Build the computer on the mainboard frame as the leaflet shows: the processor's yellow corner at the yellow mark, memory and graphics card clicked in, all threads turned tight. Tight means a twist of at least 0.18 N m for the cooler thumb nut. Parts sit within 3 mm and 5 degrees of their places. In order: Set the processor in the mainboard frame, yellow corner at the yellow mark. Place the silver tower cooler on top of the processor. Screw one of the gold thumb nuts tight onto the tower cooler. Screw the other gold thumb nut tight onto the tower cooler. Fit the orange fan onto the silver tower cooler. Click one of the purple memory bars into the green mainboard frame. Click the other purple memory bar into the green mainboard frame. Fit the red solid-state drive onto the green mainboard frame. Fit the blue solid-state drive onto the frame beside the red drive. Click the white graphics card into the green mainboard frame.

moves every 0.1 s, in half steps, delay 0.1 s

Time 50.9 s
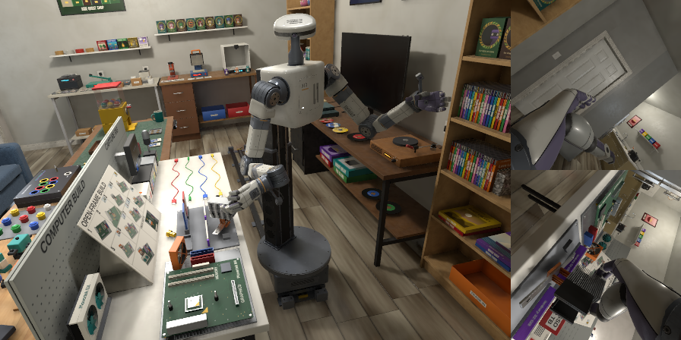C525 R460656508407524528474510404039t516521624i524575625m507573625r490543556l478542551e483657592 L646576538428483433431519570096t515512623i521394624m504394625r487393622l472396602e638638649

R500514500
R500512502
R500506500
hold
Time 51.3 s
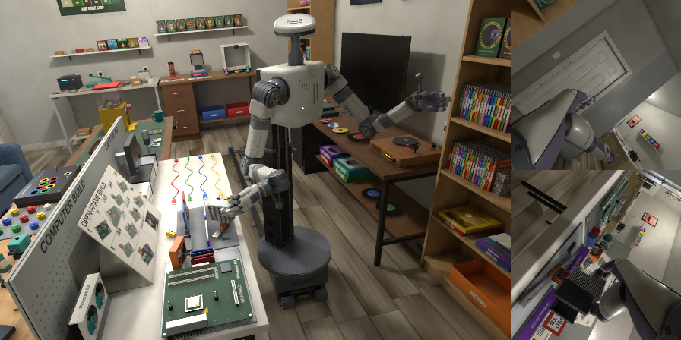C525 R460658508407523528473510404039t516521624i524575625m507573625r490543556l478542551e483657593 L646576538427483433431519570096t515512623i521394624m504394625r487393622l472396602e638638649

R500502500
hold
hold
Rt502517496i499492499m500490497
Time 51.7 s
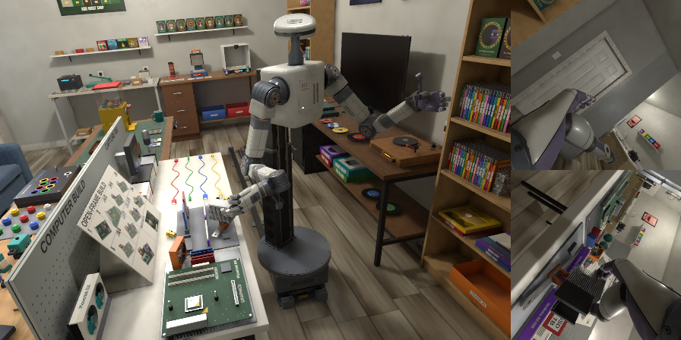C525 R460658508407523528473510404039t515521624i524575625m507573625r490543556l478542551e483657593 L646576538427483433431519570096t515512623i521394624m504394625r487393622l472396602e638638649

Rt501500500i501500500m500499500
Rt500498500i500502500m500502500
Rt500497500i500505500m500505500
Rt500490500i500511500m500511500r500499502l500499501
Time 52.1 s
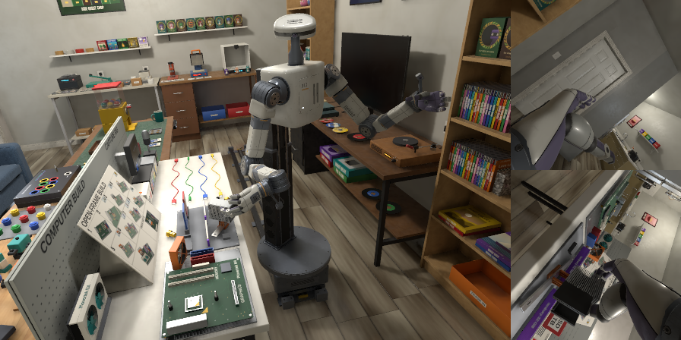C525 R460658508407523528473510404044t515517624i524577625m507575626r490543556l478542551e483657593 L646576538427483433431519570096t515512623i521394624m504394625r487393622l472396602e638638649

Rt500489500m500510500r500498506l501497503
Ri500504500m500506500r500499504l500499504
Rt500498500r500499503l501499503
R498498500498500492500r500499505l500501504
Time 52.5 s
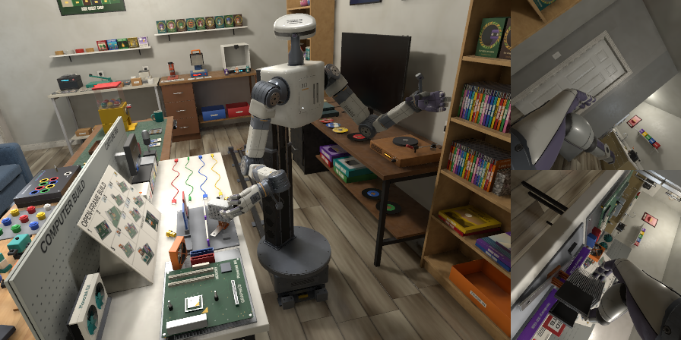C525 R460658508407523528474510404063t515507624i524585625m507584626r490541560l478540554e483657593 L646576538427483433431519570096t515512623i521394624m504394625r487393622l472396602e638638649

R496494501490502478500t500502500r500499505l501499505
R494490501485504465500
R494488501481504455500r500500502
R493488504480502451500e499500502
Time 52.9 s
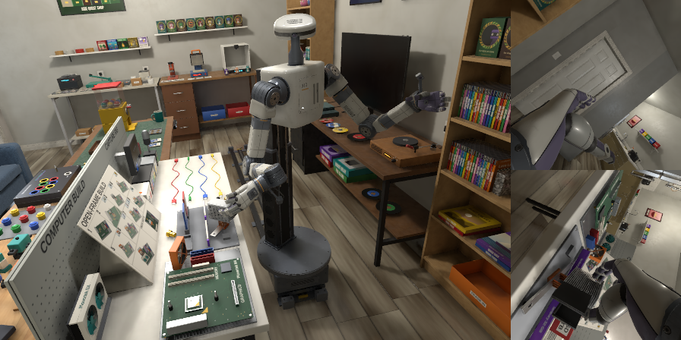C525 R459658508415544527474508404061t515509624i524585625m507584626r490540565l479539559e486658593 L646576538427483433431519570096t515512623i521394624m504394625r487393622l472396602e638638649

R491488504479504449500e478496501
R487490505480504451500e484496502
R487490505480504451500e505502505
R489492505477504450500e518504506
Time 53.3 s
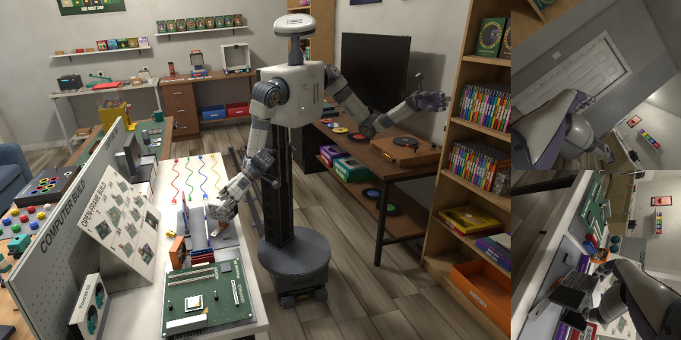C525 R457657509436574520473503404061t515509624i524585625m507584626r490540566l479539559e484657594 L646576538427483433431519570096t515512623i521394624m504394625r487393622l472396602e638638649

R491492504477504450500
R489496505480504451500
R487498505480504451500
R487498505479504449500
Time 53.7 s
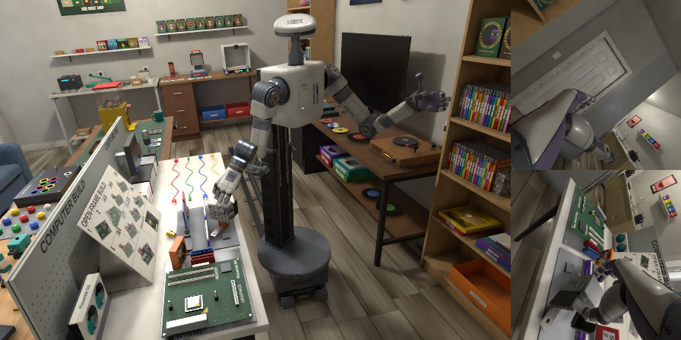C525 R457656509462592511471500404061t515509624i524585625m507584626r490540566l479539559e487658594 L646576538427483433431519570096t515512623i521394624m504394625r487393622l472396602e638638649

R487498505477504450500
R487500505480504451500
R487504505480504451500
R487504505480502451500
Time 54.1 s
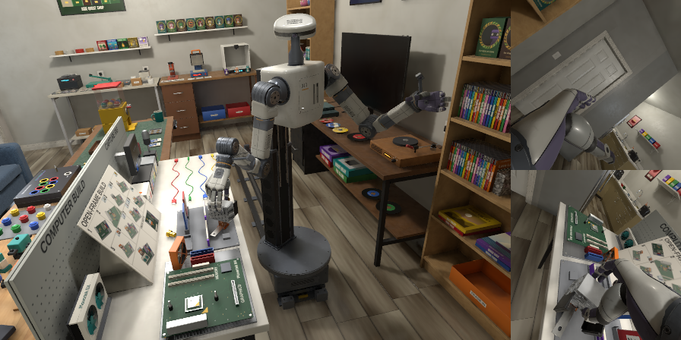C525 R455656510501600495467496406061t515509624i524585625m507584626r490540566l479539559e491659593 L646576538427483433431519570096t515512623i521394624m504394625r487393622l472396602e638638649

R487506505478502452500
R489504505480504453500
R491504504484504459500
R493504504489502472500
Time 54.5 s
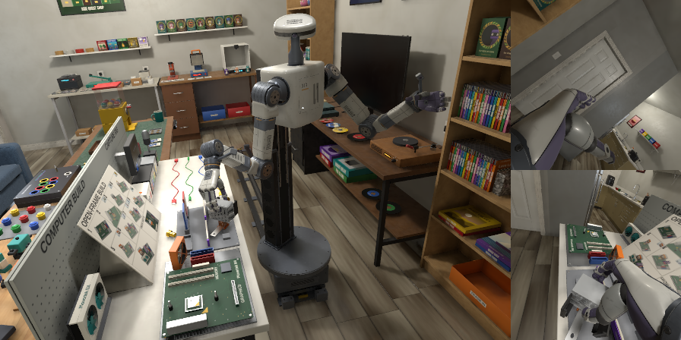C525 R454657511533593482464495407061t515509624i524585625m507584626r490540566l479539559e493659591 L646576538427483433431519570096t515512623i521394624m504394625r487393622l472396602e638638649

hold
R500500500497500497500
hold
hold
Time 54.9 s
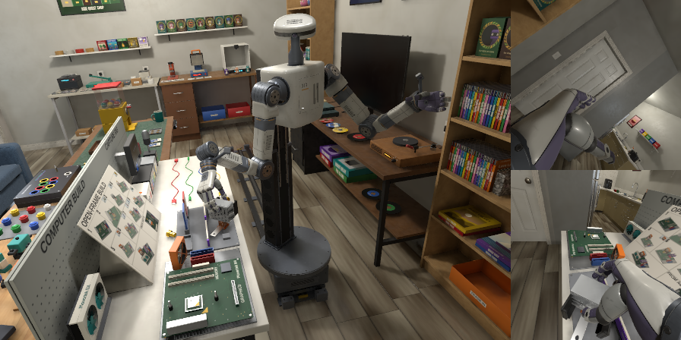C525 R454657511538590479463494407061t515509624i524585625m507584626r490540566l479539559e493659591 L646576538428483433431519570096t515512623i521394624m504394625r487393622l472396602e638638649

hold
hold
R500502500
R500504500
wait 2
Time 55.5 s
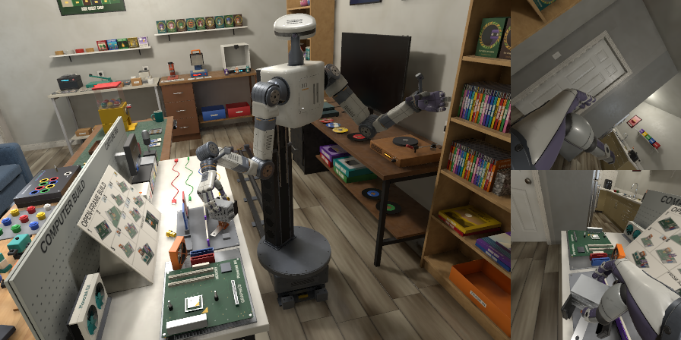C525 R454658511538590479463494407061t515509624i524585625m507584626r490540566l479539559e493659591 L646576538427483433431519570096t515512623i521394624m504394625r487393622l472396602e638638649

hold
R499500502502504500500
R497498505502508500500
R496498507502510500500
R495498505500510500500
